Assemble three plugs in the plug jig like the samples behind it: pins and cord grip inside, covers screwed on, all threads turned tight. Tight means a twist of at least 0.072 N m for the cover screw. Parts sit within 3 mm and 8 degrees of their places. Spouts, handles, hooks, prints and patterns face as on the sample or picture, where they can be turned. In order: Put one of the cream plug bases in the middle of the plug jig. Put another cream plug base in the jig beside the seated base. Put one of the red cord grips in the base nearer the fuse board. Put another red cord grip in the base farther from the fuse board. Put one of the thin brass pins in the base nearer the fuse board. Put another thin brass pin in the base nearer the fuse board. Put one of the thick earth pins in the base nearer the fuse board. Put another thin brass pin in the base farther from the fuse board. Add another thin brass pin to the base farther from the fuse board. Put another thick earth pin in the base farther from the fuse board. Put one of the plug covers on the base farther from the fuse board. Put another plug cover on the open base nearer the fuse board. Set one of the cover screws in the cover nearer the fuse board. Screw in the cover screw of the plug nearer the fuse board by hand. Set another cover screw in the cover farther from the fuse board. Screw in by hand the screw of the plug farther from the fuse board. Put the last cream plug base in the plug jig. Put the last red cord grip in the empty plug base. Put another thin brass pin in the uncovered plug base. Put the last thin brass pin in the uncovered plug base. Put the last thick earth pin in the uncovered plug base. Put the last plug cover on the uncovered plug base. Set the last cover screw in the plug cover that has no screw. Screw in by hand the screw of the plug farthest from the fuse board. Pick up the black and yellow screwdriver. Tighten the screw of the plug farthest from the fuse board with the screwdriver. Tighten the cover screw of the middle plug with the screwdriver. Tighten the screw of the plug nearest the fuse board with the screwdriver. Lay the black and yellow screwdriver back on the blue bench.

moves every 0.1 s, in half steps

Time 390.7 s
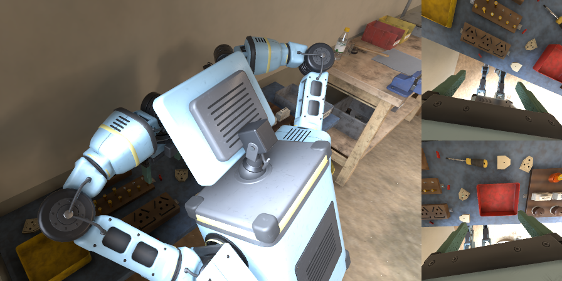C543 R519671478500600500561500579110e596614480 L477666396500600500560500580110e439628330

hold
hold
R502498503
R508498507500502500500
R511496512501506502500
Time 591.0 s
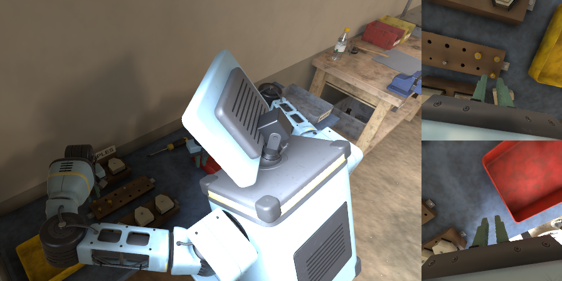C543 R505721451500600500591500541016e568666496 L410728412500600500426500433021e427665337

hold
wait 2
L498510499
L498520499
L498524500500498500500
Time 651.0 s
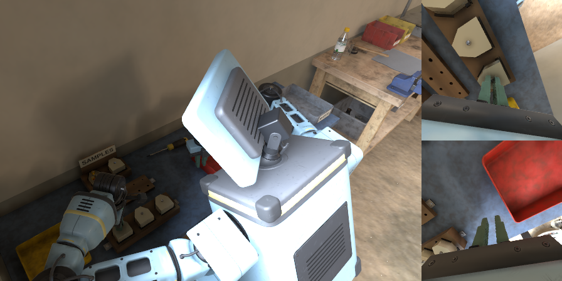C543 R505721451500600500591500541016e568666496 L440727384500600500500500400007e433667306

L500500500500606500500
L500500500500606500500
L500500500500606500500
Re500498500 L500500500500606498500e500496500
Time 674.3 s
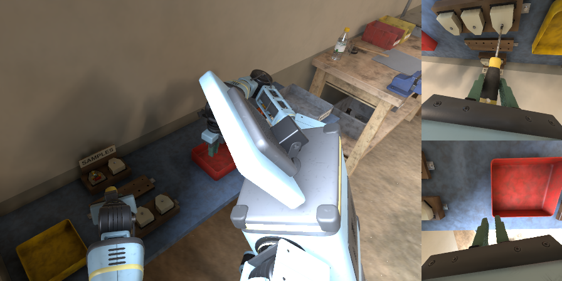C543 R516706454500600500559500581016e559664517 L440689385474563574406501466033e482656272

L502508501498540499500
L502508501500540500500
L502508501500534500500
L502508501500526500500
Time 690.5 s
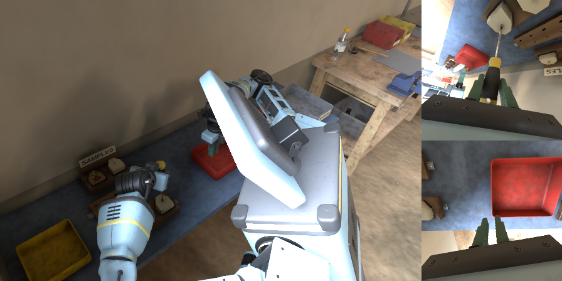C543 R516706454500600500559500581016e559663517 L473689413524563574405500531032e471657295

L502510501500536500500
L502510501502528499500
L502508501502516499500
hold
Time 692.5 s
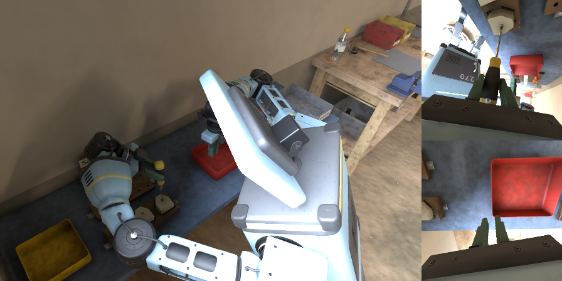C543 R516707454500600500559500581016e559663517 L473689412577563514482500598032e468667337

L502508499500528500500
L502508499502518501500
hold
hold
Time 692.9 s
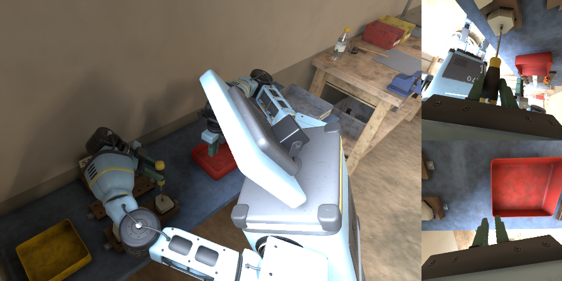C543 R516706454500600500559500581016e559663517 L474689412578563504495500600032e469666343

L500508500501502498500
hold
hold
L502502501500494500500
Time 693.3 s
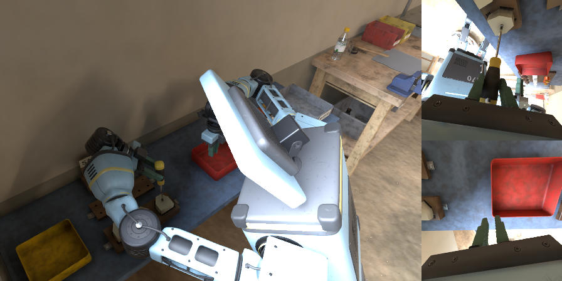C543 R516706454500600500559500581016e559663517 L474689412578563504494500600032e469666343

L501496502500486500500
L500476500500488500500
L500452500500494500500
L507428498
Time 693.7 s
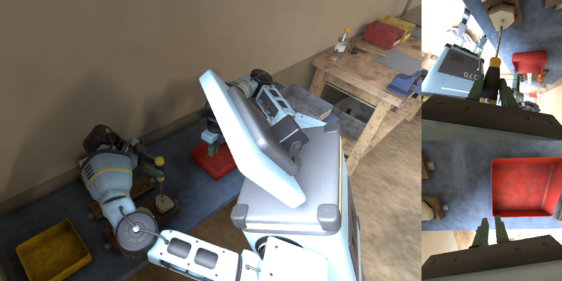C543 R516706454500600500559500581016e559663517 L474682412577563510487500599032e469664340

L520416495500502500500e507452496
L546436484502508499500e498466479
L567470477501512498500e493486465
Re498506499 L560494479499510498500e493504473
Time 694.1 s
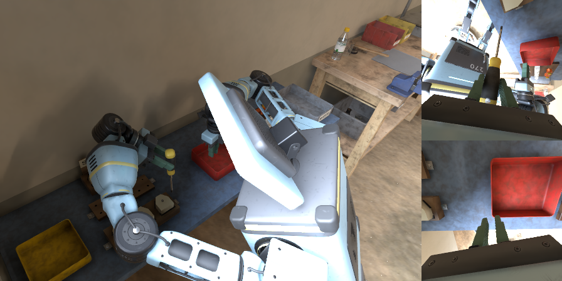C543 R516707454500600500559500581016e559665517 L484671409578563505493500600032e469658336

L539490488500508500500
L518502495
hold
hold
hold
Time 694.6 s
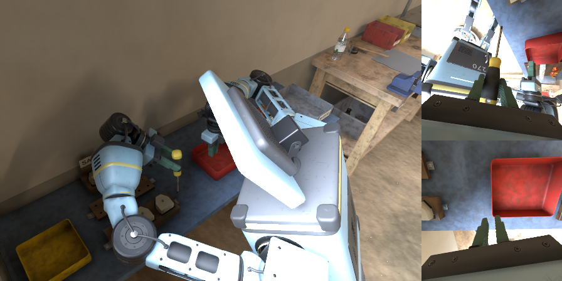C543 R516707454500600500559500581016e559664517 L488671408578562503496500600032e468658334

R504500509
R505500518
R506500523
R505500520
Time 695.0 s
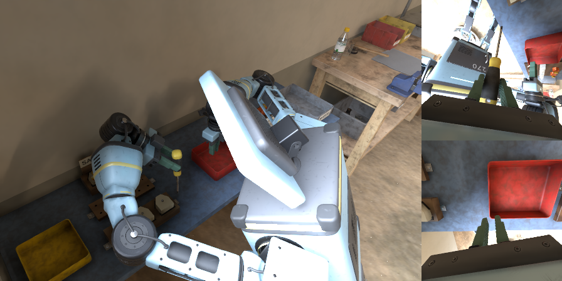C543 R517706457500600500559500581016e562665518 L488671408578563503496500600032e468658334

R503500513
hold
hold
hold
B500498496
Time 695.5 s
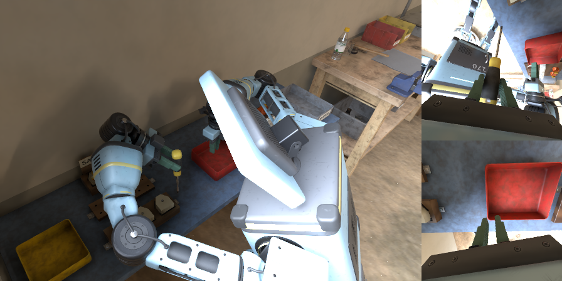C543 R517706459500600500559500581016e564665519 L488671408578563503496500600032e468658334

B500494486
B500488472
B500482458
B500476446
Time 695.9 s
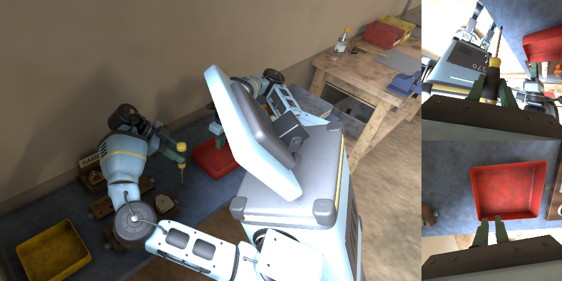C543 R525706468500600500565500576016e577665524 L492671419578562498503500600032e467658348

B500472437
B500469431
R502500500 B499468427
B499468427
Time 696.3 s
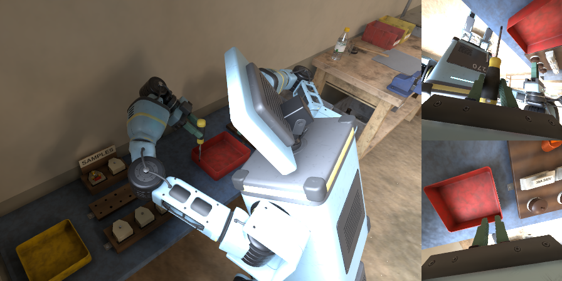C543 R550707491500600500579500562016e612665535 L508671449576562481524500597032e469658384

B499470431
B500473438
B500478447
B500483459
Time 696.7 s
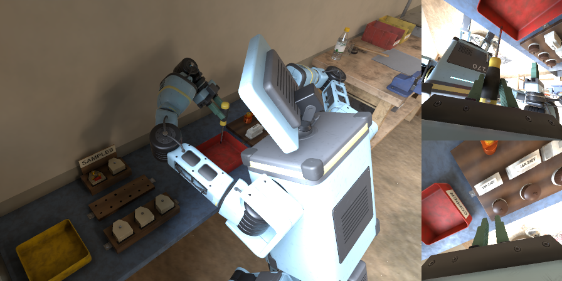C543 R578707507500600500589500545016e647665538 L528671474571563467542500591032e477658418

B500488473
B500494488
hold
hold
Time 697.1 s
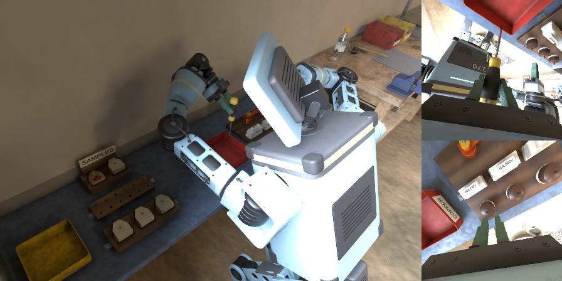C543 R585707510500600500591500541016e656665538 L535671480569563464546500589032e481658426

hold
hold
hold
hold
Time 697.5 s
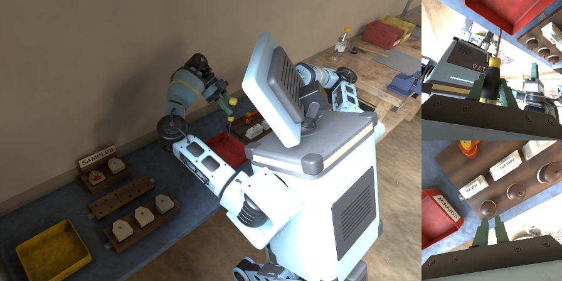C543 R585706509500600500591500541016e656665538 L534671479569563464546500589032e480658426

hold
L497494497501498504500
L492492494504492509500
L483502490509484520500
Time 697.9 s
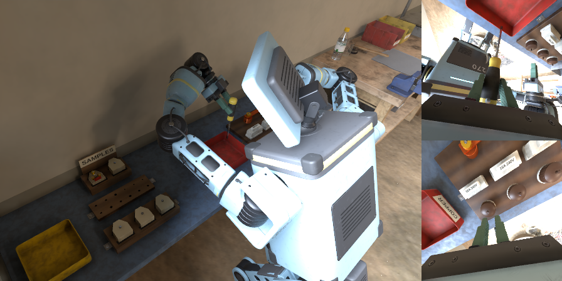C543 R585706509500600500591500541016e656665538 L533670479568565466544500590032e479656424

L474514486514476531500
L470524487514472538500
L469528491512472540500
L469532500510472541500
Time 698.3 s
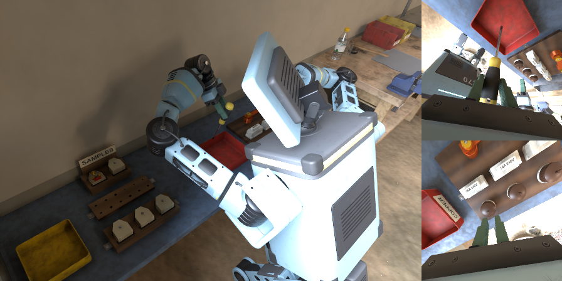C543 R585706509500600500591500541016e656665538 L527675476553584486526500597032e474650413

L468536506508470539500
L468540510506472540500e500466477
L465542515504472540500e508466492
L462544520502472541500
